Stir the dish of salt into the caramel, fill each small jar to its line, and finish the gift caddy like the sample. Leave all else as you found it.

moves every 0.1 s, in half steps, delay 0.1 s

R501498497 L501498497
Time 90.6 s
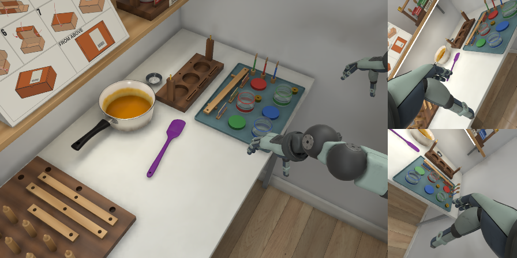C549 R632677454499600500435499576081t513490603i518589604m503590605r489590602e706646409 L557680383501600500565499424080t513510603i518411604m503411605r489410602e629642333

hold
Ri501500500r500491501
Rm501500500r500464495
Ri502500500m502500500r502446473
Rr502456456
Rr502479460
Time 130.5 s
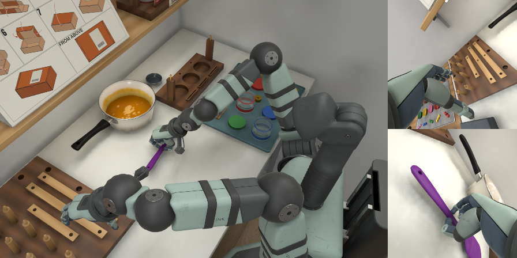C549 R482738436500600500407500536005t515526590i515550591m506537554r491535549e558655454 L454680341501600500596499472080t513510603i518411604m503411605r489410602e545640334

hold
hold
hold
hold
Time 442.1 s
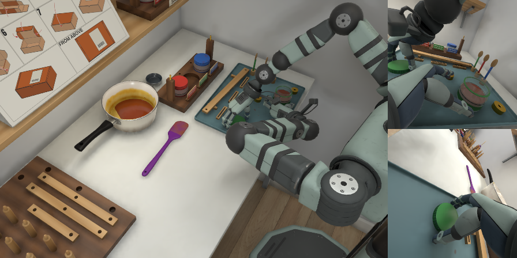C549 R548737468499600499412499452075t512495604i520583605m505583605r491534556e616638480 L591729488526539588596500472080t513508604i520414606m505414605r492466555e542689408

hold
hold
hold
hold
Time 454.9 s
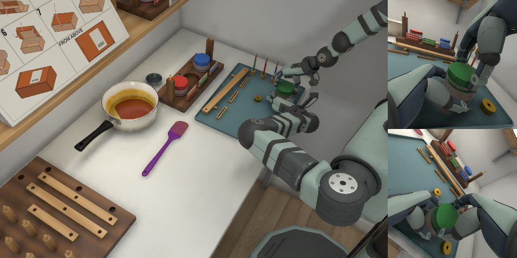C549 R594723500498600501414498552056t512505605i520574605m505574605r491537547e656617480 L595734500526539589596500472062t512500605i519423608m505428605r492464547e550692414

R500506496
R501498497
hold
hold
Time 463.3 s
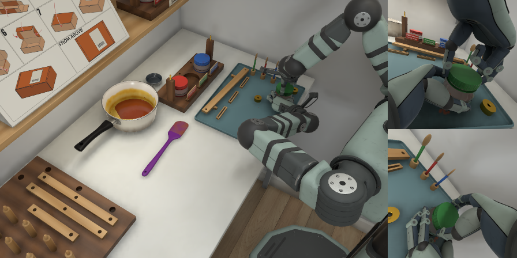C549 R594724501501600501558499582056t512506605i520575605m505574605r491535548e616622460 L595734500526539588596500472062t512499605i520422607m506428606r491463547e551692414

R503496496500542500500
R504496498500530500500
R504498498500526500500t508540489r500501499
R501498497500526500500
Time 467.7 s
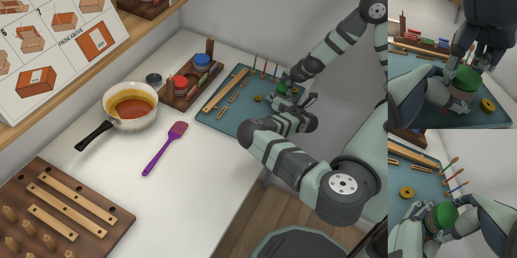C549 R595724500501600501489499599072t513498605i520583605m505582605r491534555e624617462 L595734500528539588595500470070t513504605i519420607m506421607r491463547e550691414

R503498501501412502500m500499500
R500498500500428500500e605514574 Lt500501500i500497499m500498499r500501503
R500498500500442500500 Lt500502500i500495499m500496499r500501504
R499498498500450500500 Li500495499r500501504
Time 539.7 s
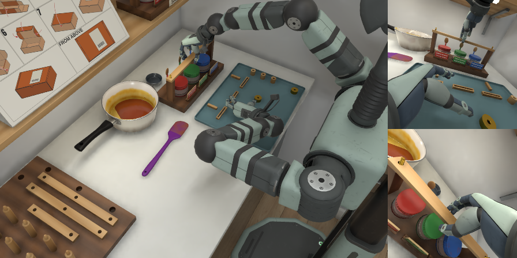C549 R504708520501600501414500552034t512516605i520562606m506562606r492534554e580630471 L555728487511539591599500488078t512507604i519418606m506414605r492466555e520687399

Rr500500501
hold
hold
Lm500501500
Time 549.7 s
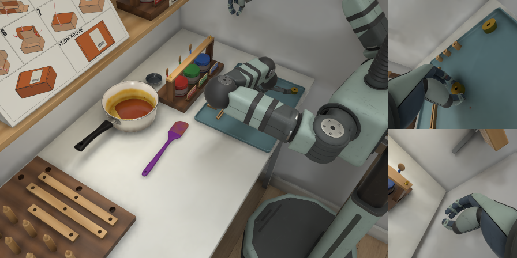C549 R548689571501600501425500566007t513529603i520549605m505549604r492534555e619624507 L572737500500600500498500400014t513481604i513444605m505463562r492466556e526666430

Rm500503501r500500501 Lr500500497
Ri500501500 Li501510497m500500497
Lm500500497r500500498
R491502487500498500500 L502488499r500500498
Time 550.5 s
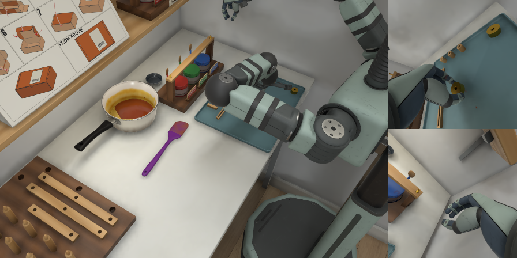C549 R540692564501600501422500562011t513528604i520551605m505552605r492534556e616625505 L571731501500600500500500400012t513479604i513445605m505463556r492466550e526664429

R424526420499486503500 L424450488500472500500
R432522427498486501500 L409456487500466500500
R446518440500488500500 L408458488500464500500m500499498r500499498
R468510465 L410460489500466500500
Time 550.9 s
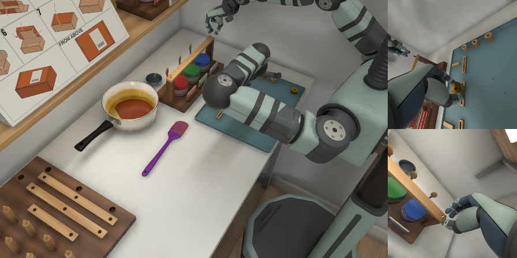C549 R526697549500600500416500554011t513528604i520552605m505552605r492534556e608631500 L556721499500600500518500402012t513479604i513445605m505463554r492465549e524657420

R489504483 L408458488501466502500
R501498497499498503500 L410458489501466502500e496490475
L410458489498466501500
R505500502500500500500 L410460489498466501500
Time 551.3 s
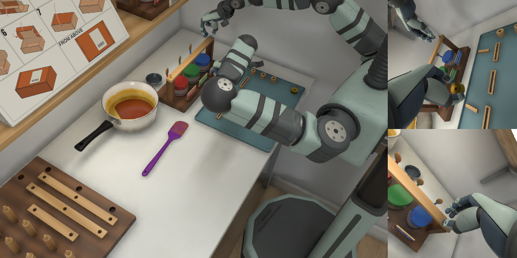C549 R521698544500600500414500552011t513528604i520552605m505552605r492534556e606633499 L536713496500600501542501409013t513479604i513445605m505462552r492465547e523653413

R504500500 L409458490500466500500e510470488
L408458488501464502500e511470494
L409456487501464502500e511474503
L412458488500466500500e515470510
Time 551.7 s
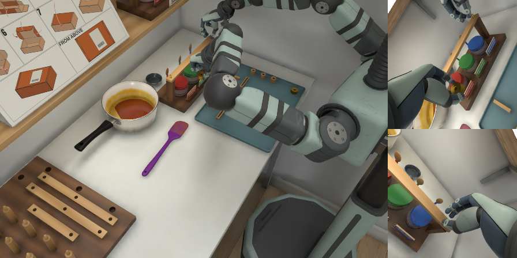C549 R522699544500600500414500552011t513528604i520552605m505552605r492534556e606633499 L513703494500600500567500425013t513479604i513445605m505462552r492465547e525647410

L409458490501466502500
L417468492499468503500
L430484492498474501500
L453504493501482502500
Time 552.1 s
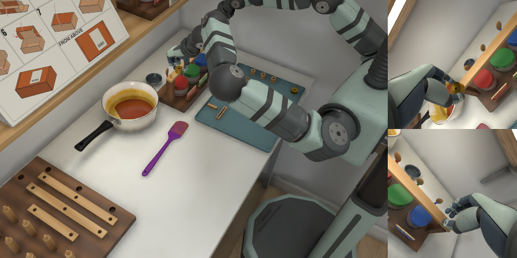C549 R522699544500600500414500552011t513528604i520552605m505552605r492534556e606633499 L494696492500600500583500444013t513479604i513445605m505462552r492465547e527642413

L482520496501492502500
L499518498
L504508500
hold
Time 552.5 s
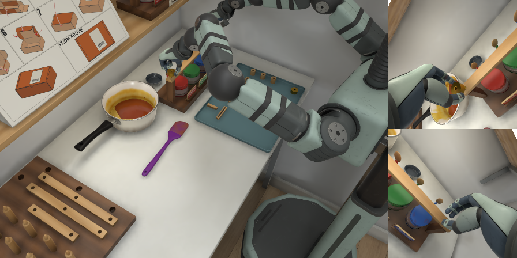C549 R522699544500600500414500552011t513528604i520552605m505552605r492534556e606632499 L489699491500600500586500448013t513479604i513445605m505462552r492465547e527644414

hold
hold
hold
R504498500
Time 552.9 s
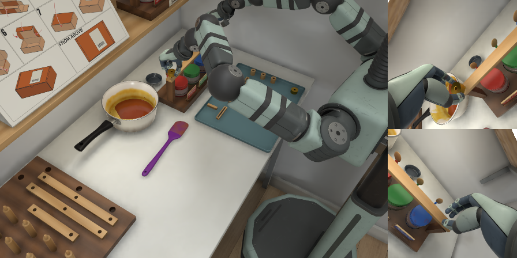C549 R522699544500600500414500552011t513528604i520552605m505552605r492534556e606632499 L490699491500600500586500448013t513479604i513445605m505462552r492465547e527644414

R505498502 L504498500
hold
R505498502
hold
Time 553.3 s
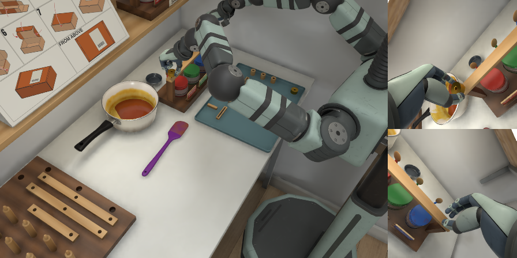C549 R522698545500600500414500552011t513528604i520552605m505552605r492534556e606632499 L490700491500600500586500448013t513479604i513445605m505462552r492465547e527644414

hold
hold
L501502506t500489497i502511497r500499500
L498508513
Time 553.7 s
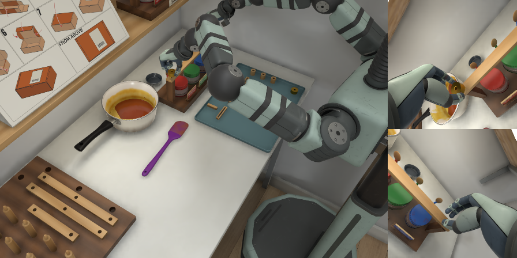C549 R522698545500600500414500552011t513528604i520552605m505552605r492534556e606632499 L490700492500600500586500448013t513479604i513445605m505462552r492465547e527644414

L498506510497500499500
hold
hold
hold
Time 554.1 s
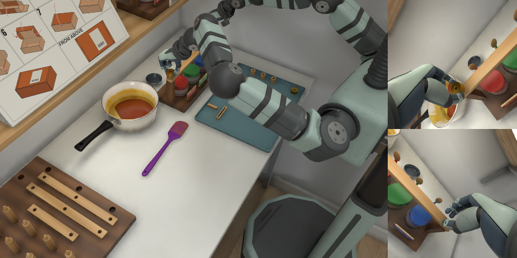C549 R522698545500600500414500552011t513528604i520552605m505552605r492534556e606632499 L489701493500600499586499448012t513479604i513445605m505462552r492464547e527644417

hold
hold
hold
hold
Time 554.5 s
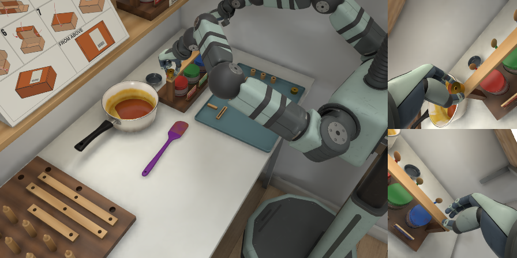C549 R522698545500600500414500552011t513528604i520552605m505552605r492534556e606632499 L489701493500600499586499448012t513479604i513445605m505462552r492464547e527644417

hold
hold
hold
hold
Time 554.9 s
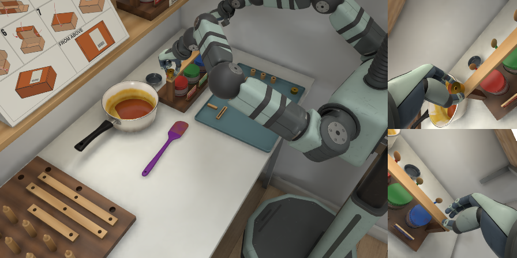C549 R522698545500600500414500552011t513528604i520552605m505552605r492534556e606632499 L489701493500600499586499448012t513479604i513445605m505462552r492464547e527644417

hold
hold
hold
hold
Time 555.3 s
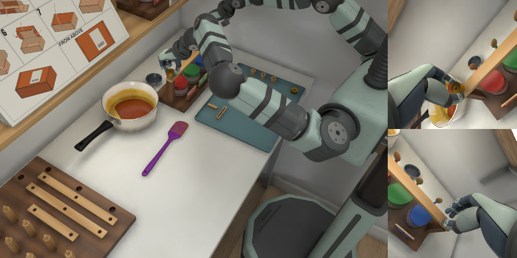C549 R522698545500600500414500552011t513528604i520552605m505552605r492534556e606632499 L489701493500600499586499448012t513479604i513445605m505462552r492464547e527644417

L503500501
L503500501501500502500
L503502501
L502502499
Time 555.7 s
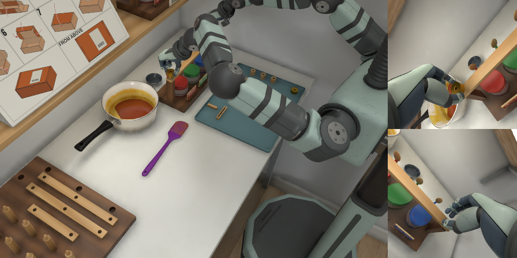C549 R522698545500600500414500552011t513528604i520552605m505552605r492534556e606632499 L489701493499600499586500448012t513479604i513445605m505462552r492464547e527645417

L502502499
L502500499
L500502500
L499502498
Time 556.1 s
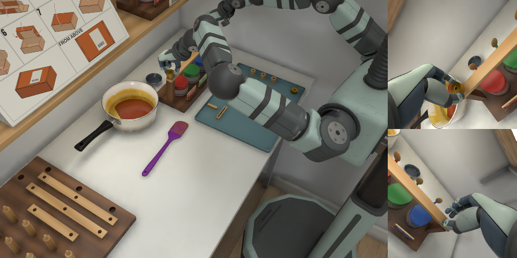C549 R522698545500600500414500552011t513528604i520552605m505552605r492534556e606632499 L488702493499600500586500448012t513479604i513445605m505462552r492464547e527645417

L501502497
hold
L502504499
L503504501
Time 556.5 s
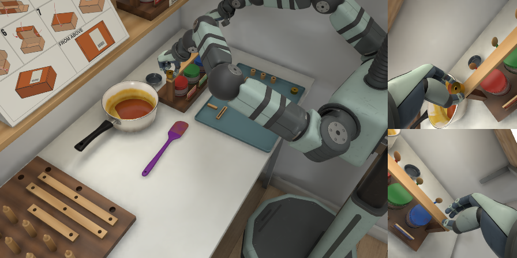C549 R522698545500600500414500552011t513528604i520552605m505552605r492534556e606632499 L488702493499600499586500448013t512479604i513445605m505462552r492464547e527645417

L503504501
L503504501
L504504498
L504504498
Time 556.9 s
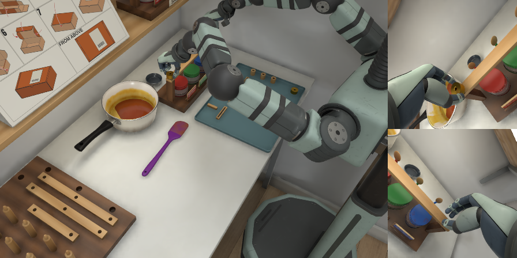C549 R522698545500600500414500552011t513528604i520552605m505552605r492534556e606632499 L488704493500600499586500448013t512480604i513446605m505462552r492464547e527646417

L502506499
L502498499
hold
Lt502488498i501509498
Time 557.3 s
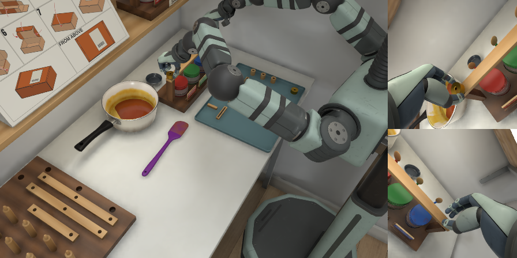C549 R522698545500600500414500552011t513528604i520552605m505552605r492534556e606632499 L488704493499600500586500448013t512479604i513445605m505462552r492464547e527646417

hold
hold
hold
L503500501
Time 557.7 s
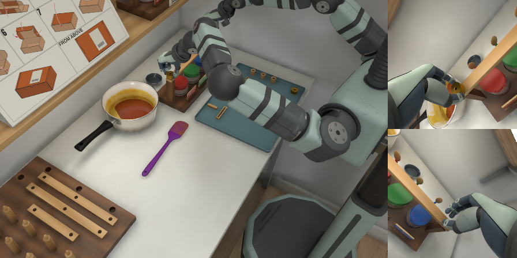C549 R522698545500600500414500552011t513528604i520552605m505552605r492534556e606632499 L488704493499600500586500448013t513479604i513445605m505462552r492464547e527646417

hold
hold
hold
hold
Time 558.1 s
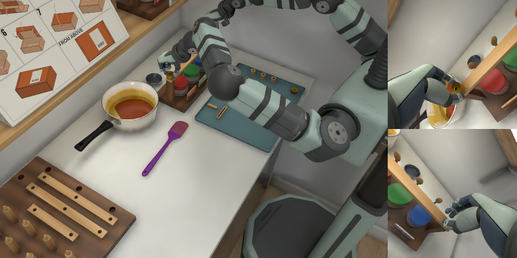C549 R522698545500600500414500552011t513528604i520552605m505552605r492534556e606632499 L488704493499600500586500448013t513479604i513445605m505462552r492464547e527646417

hold
hold
hold
hold
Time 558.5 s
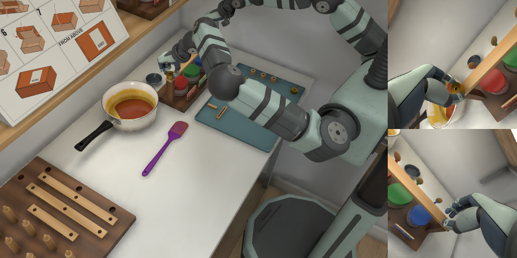C549 R522698545500600500414500552011t513528604i520552605m505552605r492534556e606632499 L488704493499600500586500448013t513479604i513445605m505462552r492464547e527646417

hold
hold
hold
hold
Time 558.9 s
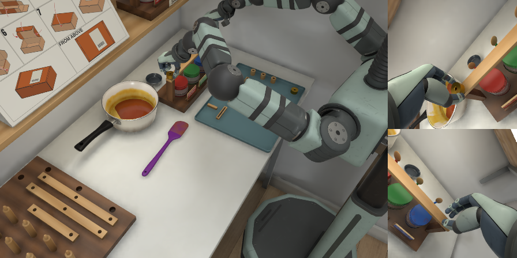C549 R522698545500600500414500552011t513528604i520552605m505552605r492534556e606632499 L488704493499600500586500448013t513479604i513445605m505462552r492464547e527646417

hold
hold
hold
hold
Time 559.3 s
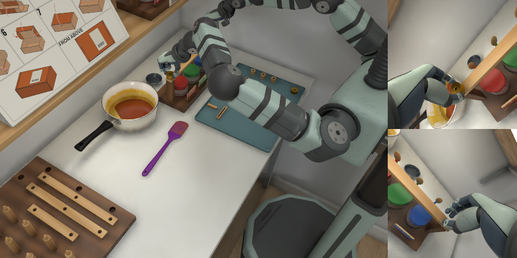C549 R522698545500600500414500552011t513528604i520552605m505552605r492534556e606632499 L488704493499600500586500448013t513479604i513445605m505462552r492464547e527646417

hold
hold
hold
hold
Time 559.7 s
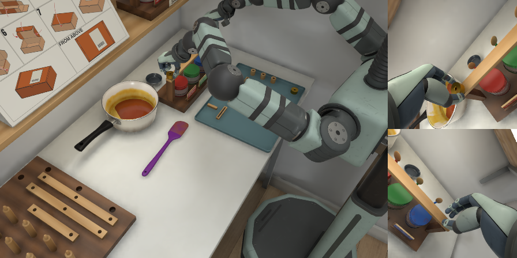C549 R522698545500600500414500552011t513528604i520552605m505552605r492534556e606632499 L488704493499600500586500448013t513479604i513445605m505462552r492464547e527646417

hold
hold
hold
hold
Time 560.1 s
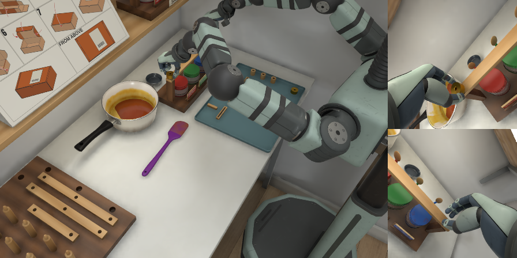C549 R522698545500600500414500552011t513528604i520552605m505552605r492534556e606632499 L488704493499600500586500448013t513479604i513445605m505462552r492464547e527646417

hold
hold
hold
R502502499m500499500
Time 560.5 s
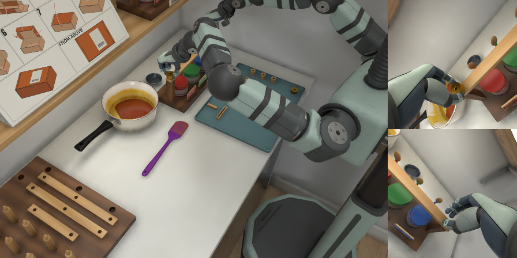C549 R522698545500600500414500552011t513528604i520552605m505552605r492534556e606632499 L488704493500600500586500448013t513479604i513445605m505462552r492464547e527646417

R491520500t500503500i500496500m500496500
R481536499t500504500i500495500m500495500
R486536499i500495500m500495500
R496522500t500504500i500494500m500495500
